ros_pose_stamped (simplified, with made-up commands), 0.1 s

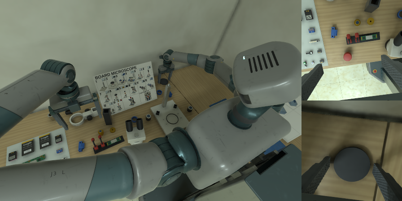R 761 -258 18, 0 0 -100, -3 -100 0, 94. L 393 422 349, 0 0 -100, 0 -100 0, 128. Base. Camera -17 361 909, 54 -35 -77, -46 -88 8
right_pose: {position: {x: 0.7606, y: -0.2580, z: 0.0182}, orientation: {x: 1.000, y: -0.016, z: -0.001, w: 0.002}}
right_gripper: {position: 0.0940}
left_pose: {position: {x: 0.3932, y: 0.4222, z: 0.3492}, orientation: {x: 1.000, y: 0.001, z: -0.001, w: 0.001}}
left_gripper: {position: 0.1280}
base: {forward: 0.0000, left: 0.0000, turn_left: 0.000}

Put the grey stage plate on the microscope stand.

right_pose: {position: {x: 0.7603, y: -0.2576, z: 0.0153}, orientation: {x: 1.000, y: -0.017, z: 0.002, w: 0.003}}
left_pose: {position: {x: 0.3930, y: 0.4220, z: 0.3494}, orientation: {x: 1.000, y: 0.001, z: -0.001, w: 0.000}}
base: {forward: -0.0002, left: 0.0001, turn_left: 0.000}
